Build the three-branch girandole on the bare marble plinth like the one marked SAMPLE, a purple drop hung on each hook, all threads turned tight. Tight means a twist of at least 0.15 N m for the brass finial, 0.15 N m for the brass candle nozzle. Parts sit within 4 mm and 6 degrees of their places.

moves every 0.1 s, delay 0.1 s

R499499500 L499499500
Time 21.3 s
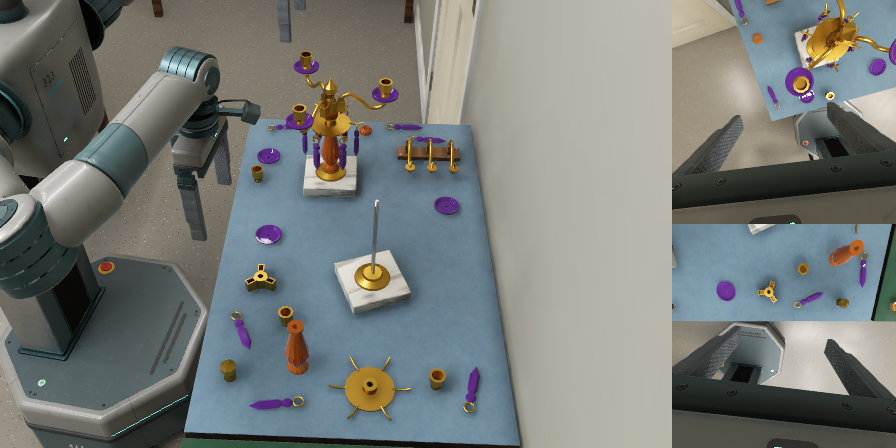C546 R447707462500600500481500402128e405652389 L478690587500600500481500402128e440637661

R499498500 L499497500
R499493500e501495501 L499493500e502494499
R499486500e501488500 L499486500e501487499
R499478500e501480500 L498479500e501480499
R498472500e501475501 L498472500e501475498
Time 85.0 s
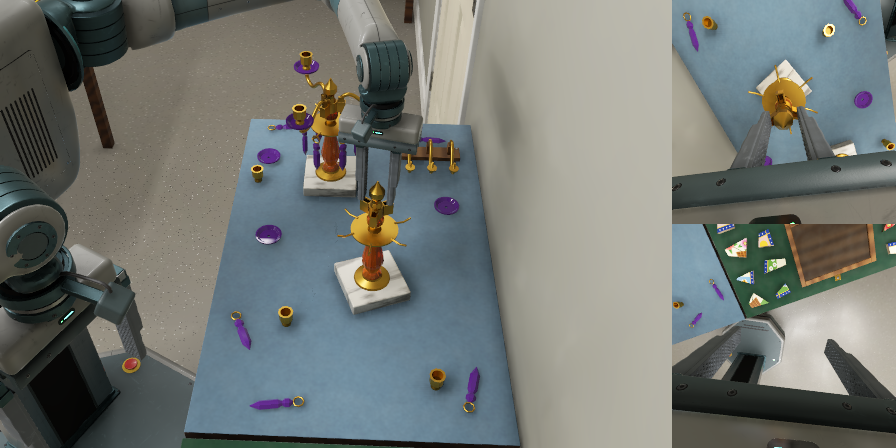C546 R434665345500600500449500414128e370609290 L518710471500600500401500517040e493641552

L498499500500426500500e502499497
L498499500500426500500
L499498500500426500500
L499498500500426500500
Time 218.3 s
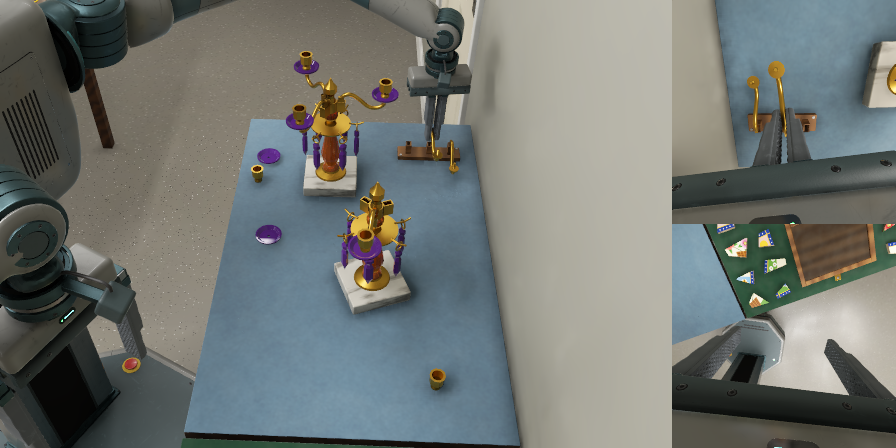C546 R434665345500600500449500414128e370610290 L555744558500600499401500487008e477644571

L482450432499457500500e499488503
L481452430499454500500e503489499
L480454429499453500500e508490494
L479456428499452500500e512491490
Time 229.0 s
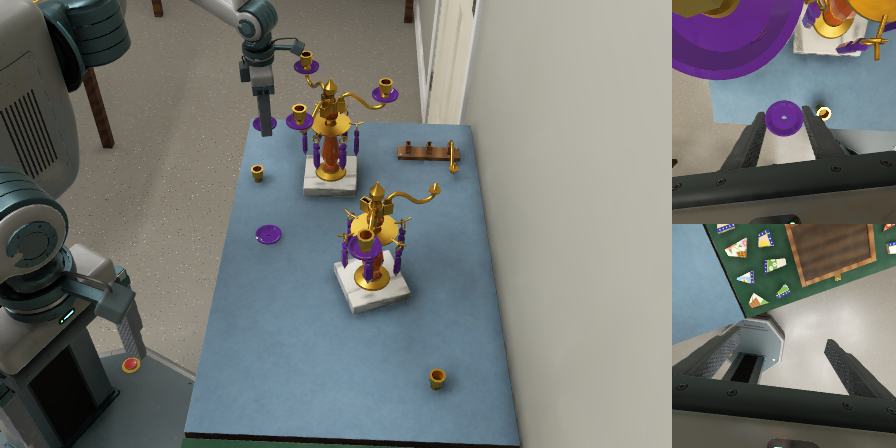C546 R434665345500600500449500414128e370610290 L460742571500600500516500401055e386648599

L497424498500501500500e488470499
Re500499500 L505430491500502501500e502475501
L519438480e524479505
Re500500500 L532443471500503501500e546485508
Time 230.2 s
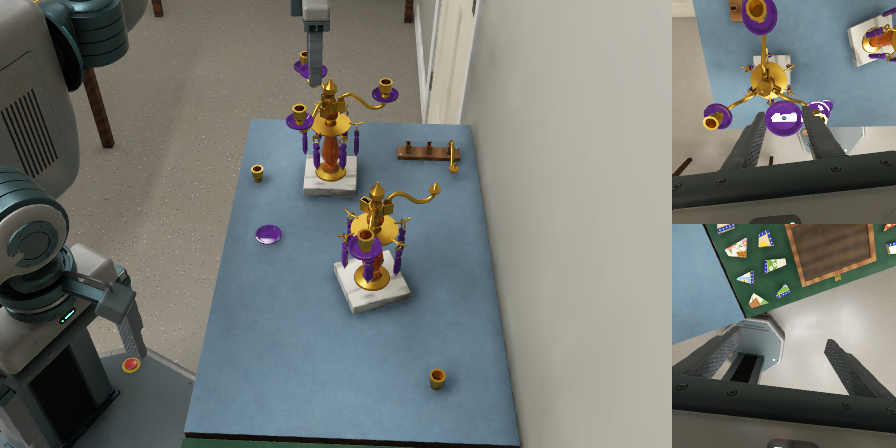C546 R434665345500600500449500414128e370610290 L492692540497600499507499400055e427633598

L546489434499504500500
L545494433499504500500
L545499432499504500500
L546504434499503501500
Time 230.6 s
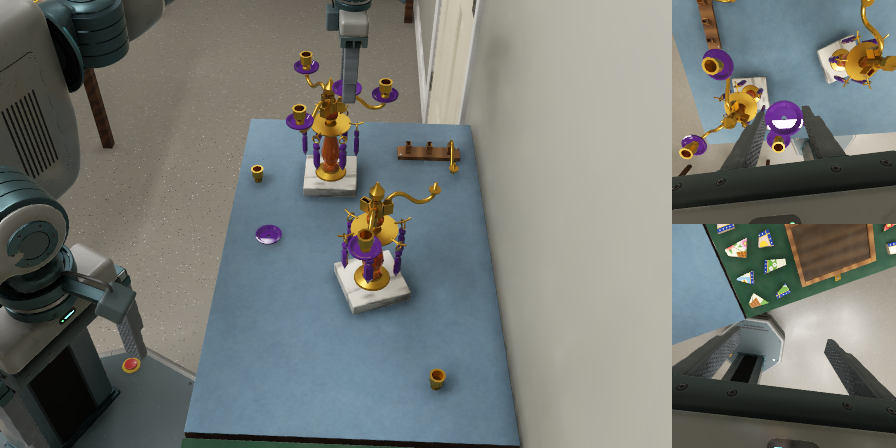C546 R434665345500600500449500414128e370610290 L508688519496600498503499400055e455635587

L548507436500503500500
L551510439500503500500
L554513443499503500500e557507443
L557516448
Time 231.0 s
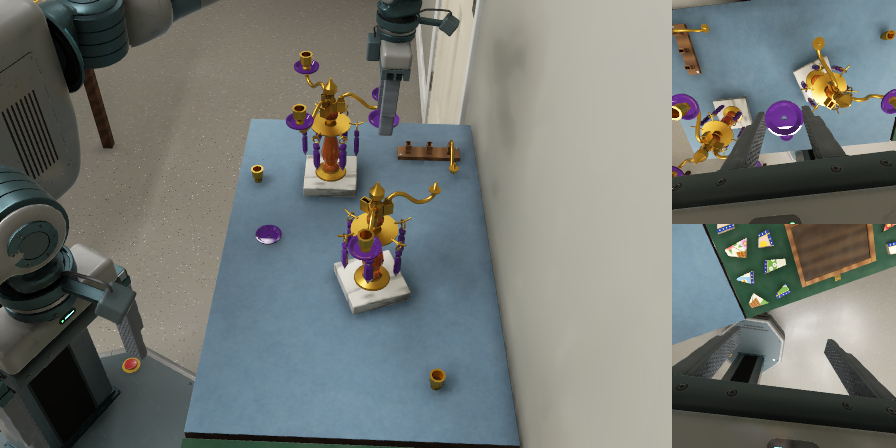C546 R434665345500600500449500414128e370610290 L524691498494600499499499400055e478638570

L556520455
L550524463
L536530475
L522530486
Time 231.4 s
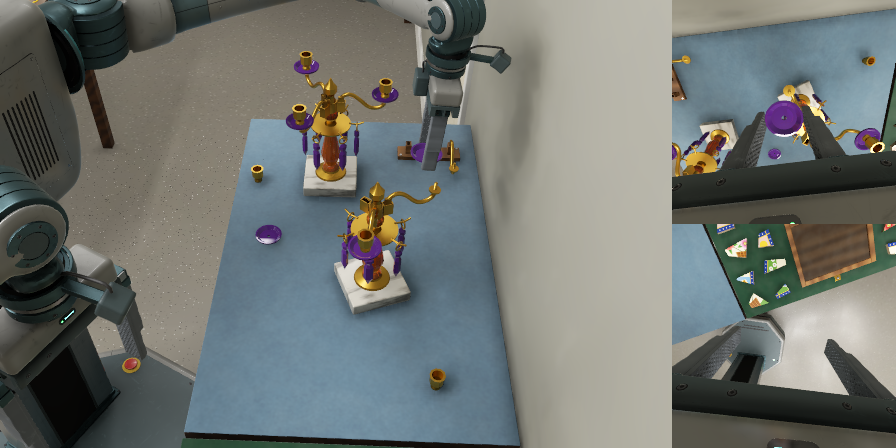C546 R434665344500600500449500414128e370610290 L542698482493600498498498400055e493640552

L510522495
hold
hold
hold
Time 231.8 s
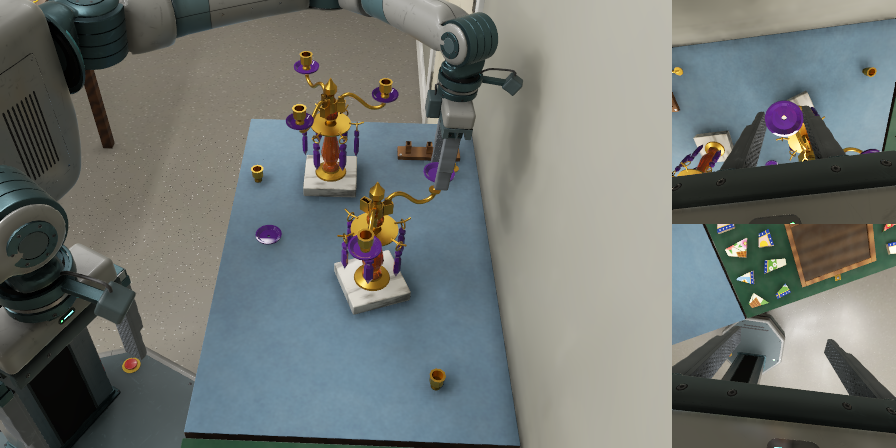C546 R434665345500600500449500414128e370610290 L546705480494600498498498400055e496644547

hold
L498504500
L497508500
L497511500
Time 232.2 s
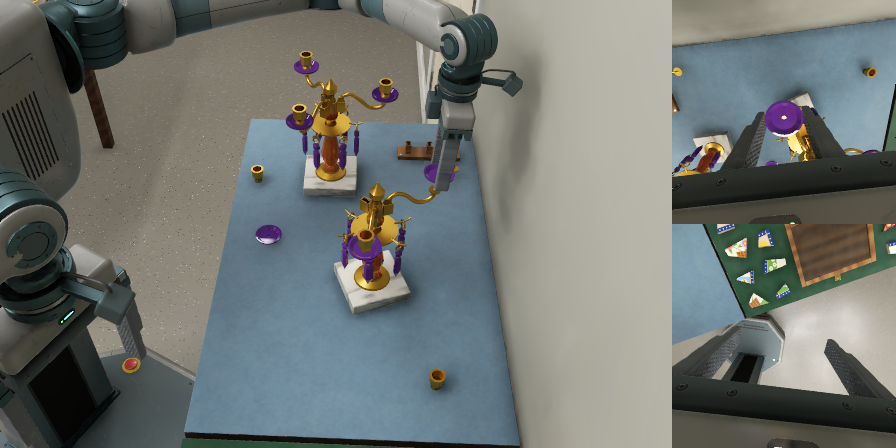C546 R434665344500600500449500414128e370610290 L546706480494600498498498400055e496644547

L497512500
L498513500
L498514500
L498510499
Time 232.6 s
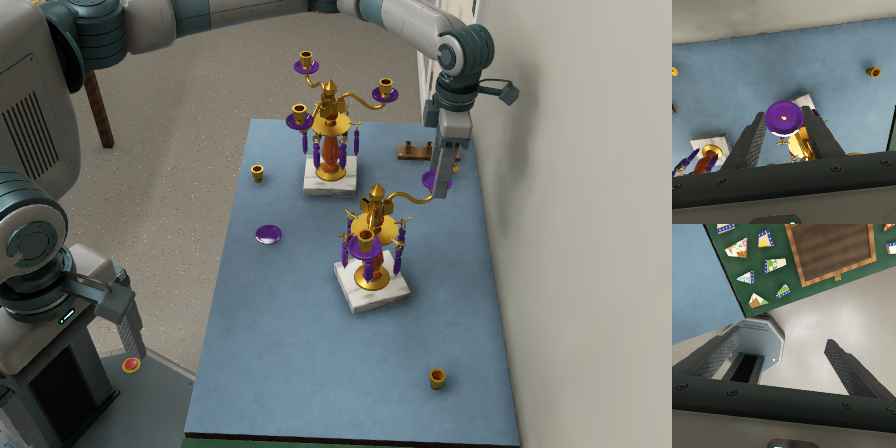C546 R434665345500600500449500414128e370610290 L546711480494600498498498400055e495645548

hold
hold
hold
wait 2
L499499500500500500513
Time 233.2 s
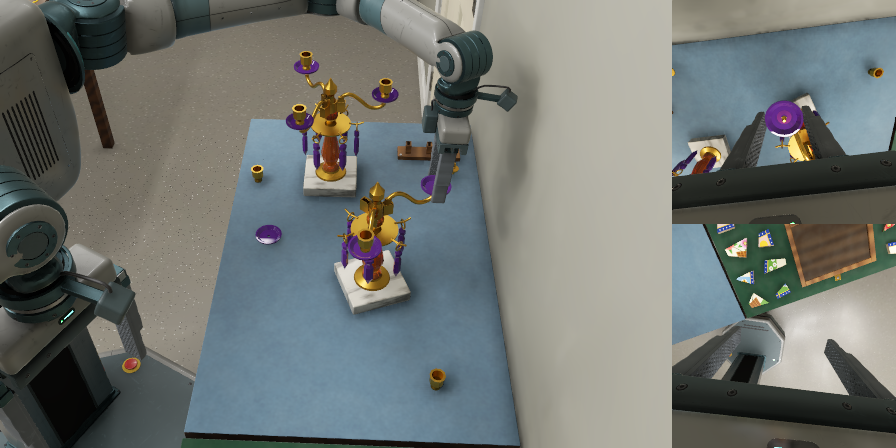C546 R434665345500600500449500414128e370610290 L545713480494600498498498400055e495646548

hold
hold
hold
L498493500
L498483500
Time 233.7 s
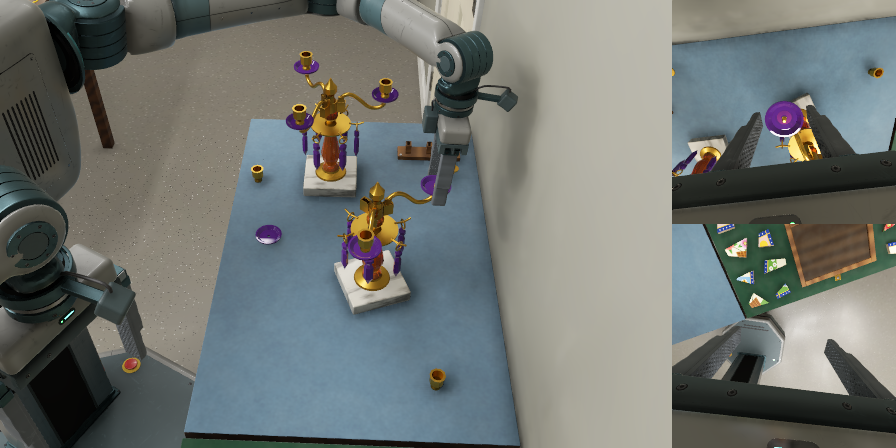C546 R434665345500600500449500414128e370610290 L546713480494600498498498400068e495646548

L496472505
L492465513
L484463526
L474465542
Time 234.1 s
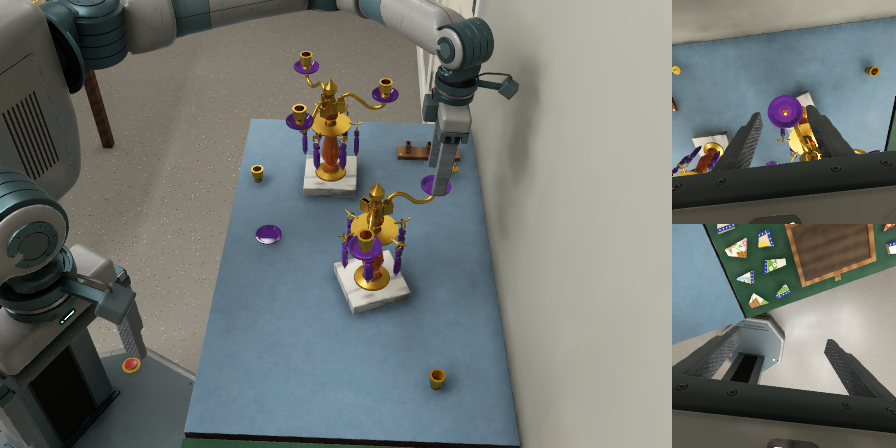C546 R434665344500600500449500414128e370610290 L545706481494600498498498400068e495644549

L463469553e466483547
L455475560
L449480560500498501500
L445485559501496501500
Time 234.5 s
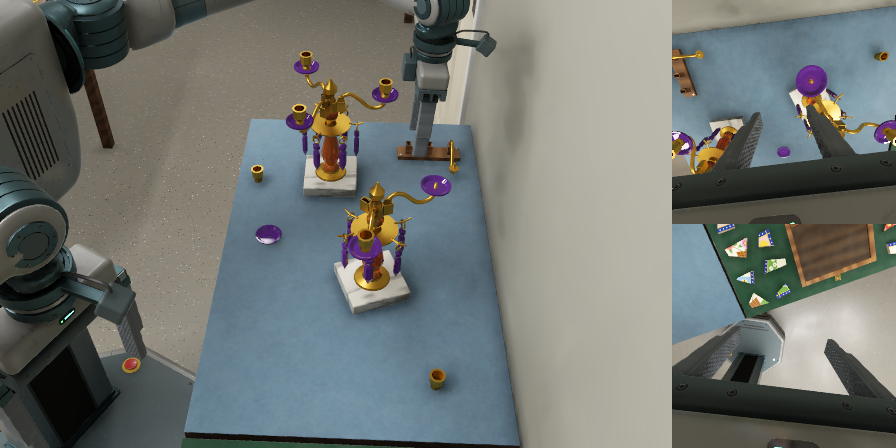C546 R434665345500600500449500414128e370610290 L535696497495600497498497400068e484639564

L442488556501492500500
L439491555501488500500
L437495553500485500500
L436498553500482500500
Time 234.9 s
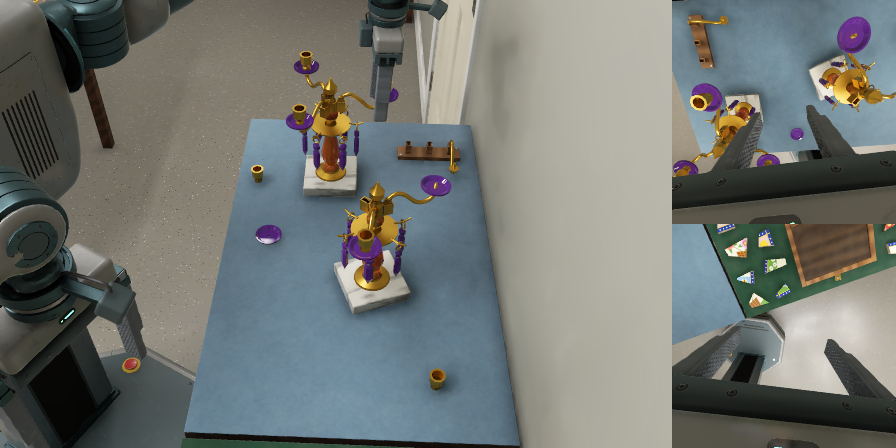C546 R434665345500600500449500414128e370610290 L517692516496600498505498400068e465636581

L436502552501481500500e422491536
L437506552501480500500e418493531
L440512552501479500500e416494525
L442518553501478500500e414492519
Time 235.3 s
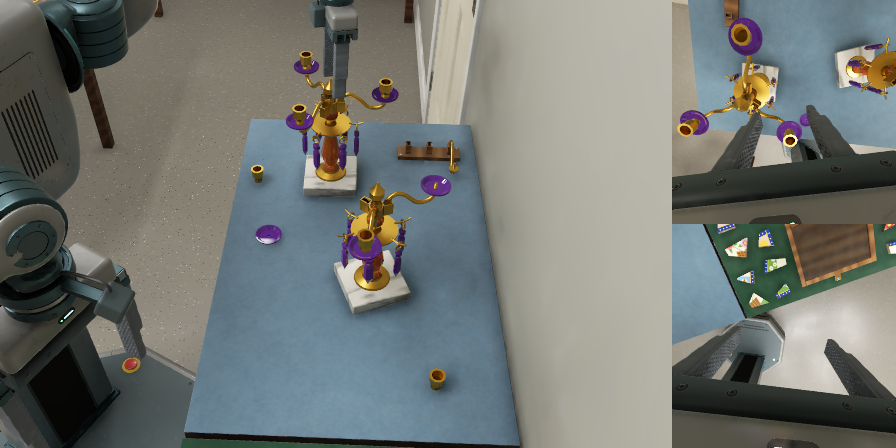C546 R434665345500600500449500414128e370610290 L497692534497600497526498403068e438633595

L445525553501478500500e415493513
L448533552501478500500e420497507
L453543546501478500500e429501503
L457553538501478500500e440504500
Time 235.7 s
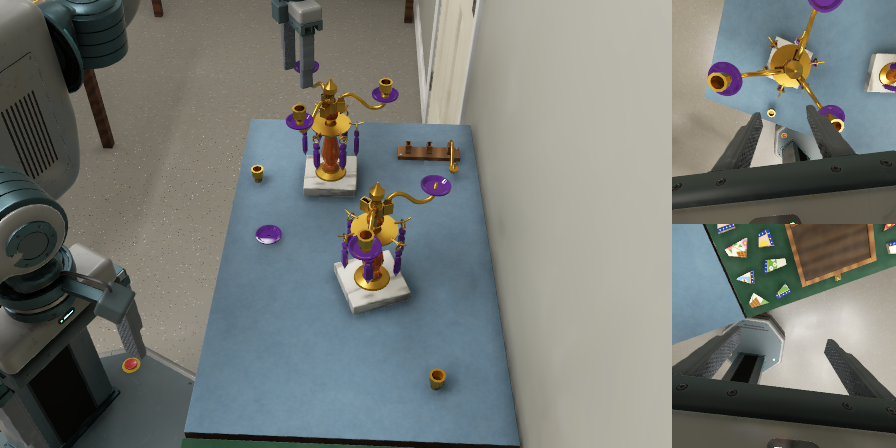C546 R434665345500600500449500414128e370610290 L479700551498600498549499413068e410631600

L461562525501479499500e455506498
L465568511502479499500e472513498
L469570495501480499500e487518499
Re501502500 L472571483501481500500e501524500
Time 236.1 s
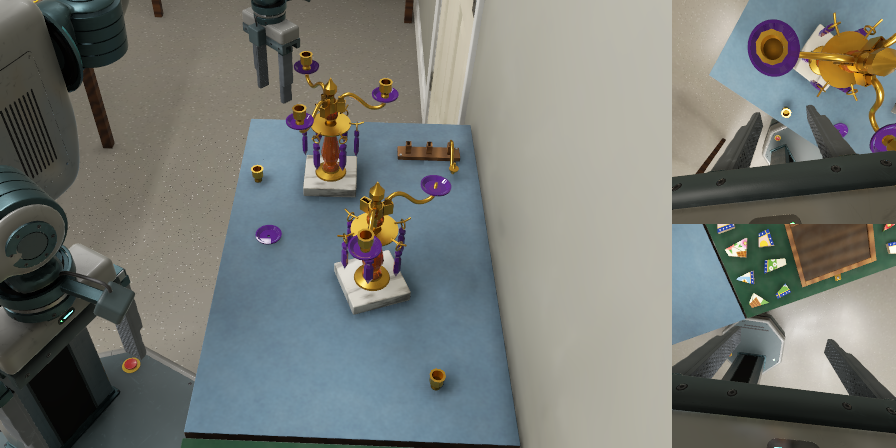C546 R434665345500600500449500414128e370610290 L466719562499600498569499428068e393633600

L476567476501482500500e509528501
L480562472501485500500e516531501
L485553475501488499500
L490542482500492499500
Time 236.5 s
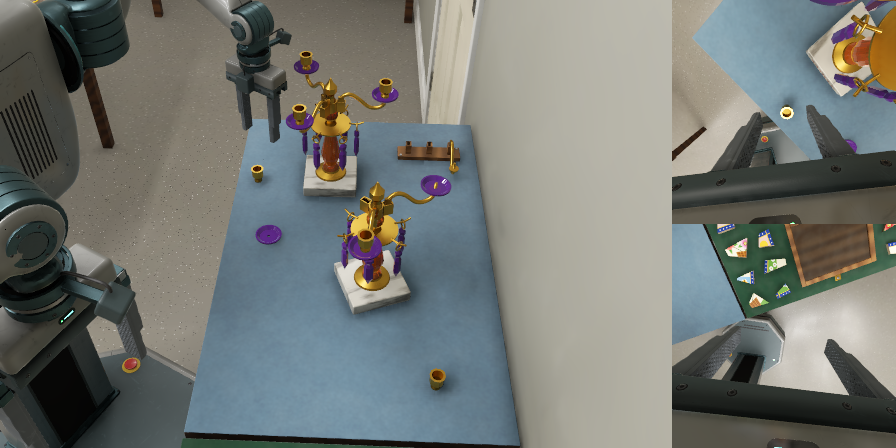C546 R434665345500600500449500414128e370611290 L458743555500600500583500444068e394642600

L494529490
L497516496500498500500
hold
L499501499
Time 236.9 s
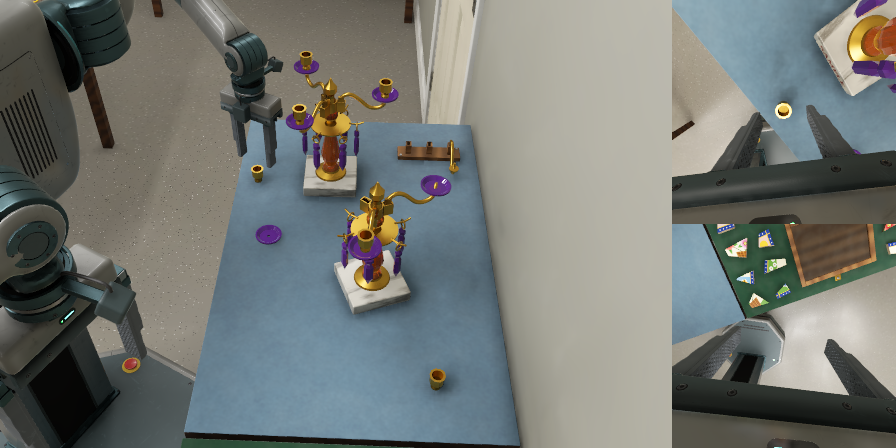C546 R434665345500600500449500414128e370610290 L456754551500600500587500450068e398648600

hold
hold
L498513500500500500474e503507500
L498526501e507514499
